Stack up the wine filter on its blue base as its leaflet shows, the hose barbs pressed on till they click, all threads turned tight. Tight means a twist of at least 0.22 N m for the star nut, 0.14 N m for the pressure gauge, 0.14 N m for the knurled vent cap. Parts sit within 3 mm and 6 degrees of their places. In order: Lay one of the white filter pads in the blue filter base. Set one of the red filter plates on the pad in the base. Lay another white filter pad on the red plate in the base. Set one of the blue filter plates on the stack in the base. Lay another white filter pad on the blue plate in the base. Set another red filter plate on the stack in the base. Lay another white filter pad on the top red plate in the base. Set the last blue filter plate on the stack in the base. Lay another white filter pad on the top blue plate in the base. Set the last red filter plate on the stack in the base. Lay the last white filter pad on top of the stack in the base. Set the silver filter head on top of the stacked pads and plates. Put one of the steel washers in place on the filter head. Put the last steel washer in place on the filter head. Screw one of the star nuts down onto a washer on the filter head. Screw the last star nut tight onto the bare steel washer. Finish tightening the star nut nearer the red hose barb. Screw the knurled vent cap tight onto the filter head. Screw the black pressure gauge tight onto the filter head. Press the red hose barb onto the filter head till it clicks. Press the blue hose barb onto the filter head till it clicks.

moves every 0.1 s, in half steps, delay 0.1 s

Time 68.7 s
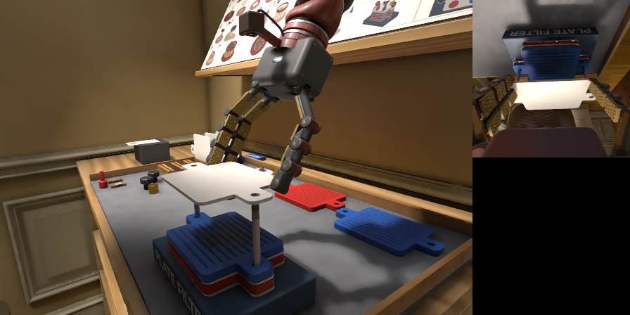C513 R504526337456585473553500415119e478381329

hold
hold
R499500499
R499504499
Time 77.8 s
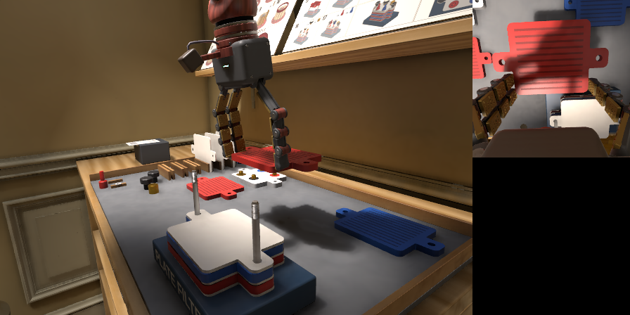C513 R508525362512599508553500415119e458366331

R438470410
R438474410
R436478409
R436482409
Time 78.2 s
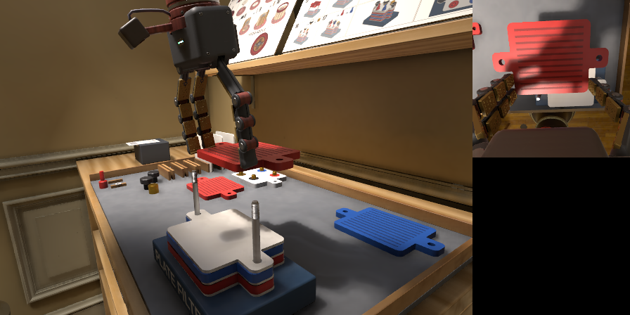C513 R495520344512599508553500415119e451356320

R435488408
R438496410
R443502417
R457510437
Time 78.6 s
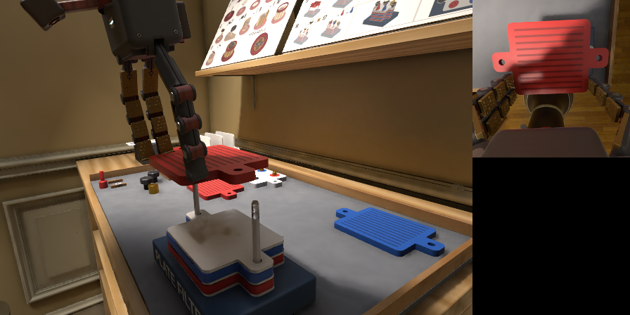C513 R480519325512599508553500415119e438352306

R474516461
R490512481
hold
R501498499
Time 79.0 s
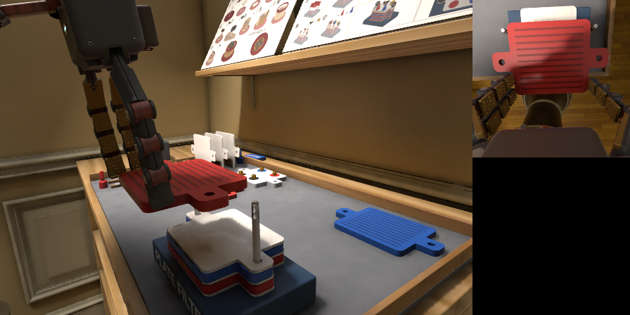C513 R477521320512599507553500415119e436354304

hold
R499496499
R510498506
R526500515
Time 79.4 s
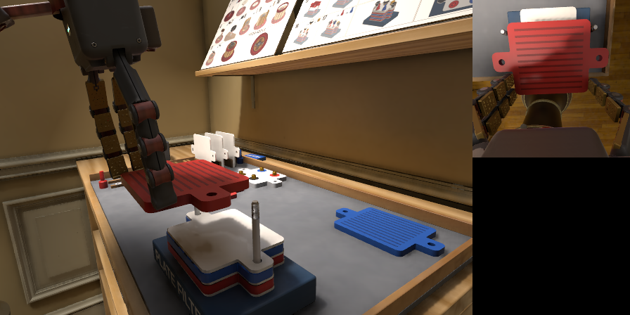C513 R477521320512599507553500415119e436354304

R538502523
R540502525
R531502519
R522498514
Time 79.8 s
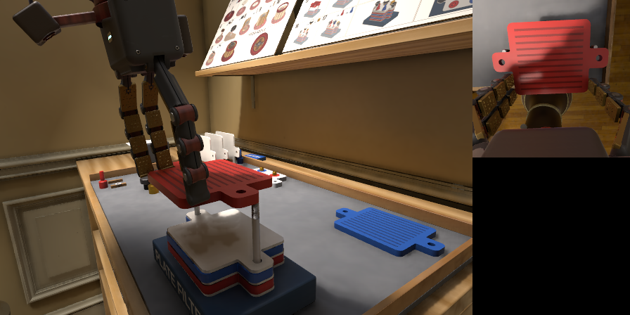C513 R485523325511599507553500415119e444355307

R510496506
hold
hold
hold
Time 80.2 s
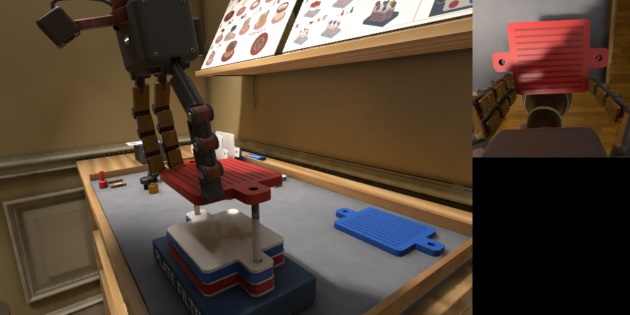C513 R487523327512599507553500415119e445356309

R500500497
R500504497
R500506497
R500506497
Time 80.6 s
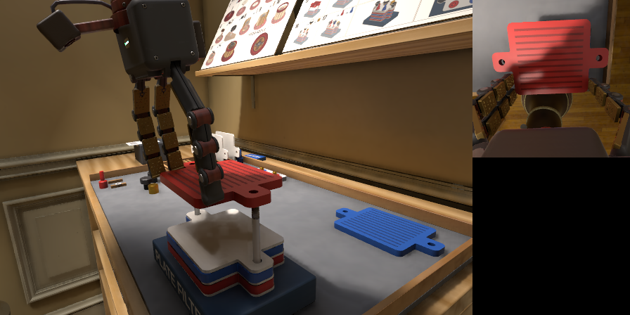C513 R487524327512599507553500415119e446357309

R497506497
R497508497
R497508497
R500506497
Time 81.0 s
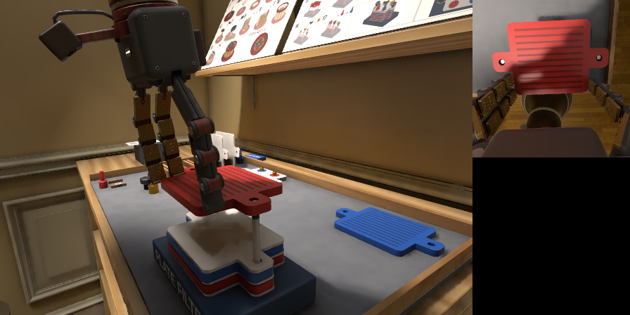C513 R487526327512599507553500415119e447359309

R500506497
R500506497
R497508497
R499506499
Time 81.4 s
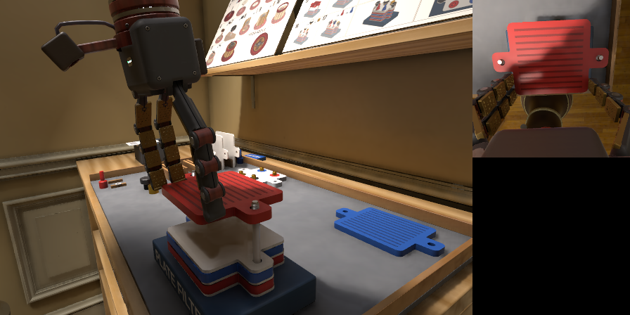C513 R487528327512599507553500415119e447360309

hold
hold
hold
R498514496
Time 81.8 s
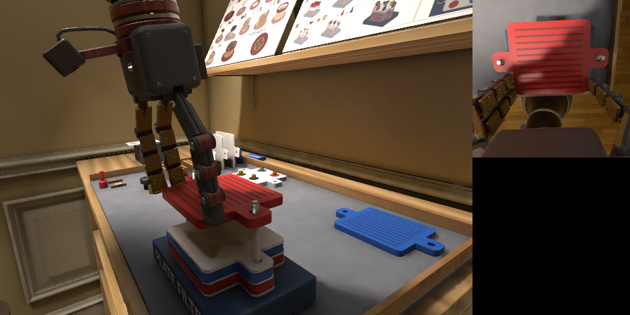C513 R487529327512599507553500415119e447362309

R498534496
R497542497
R499538499
R497530497
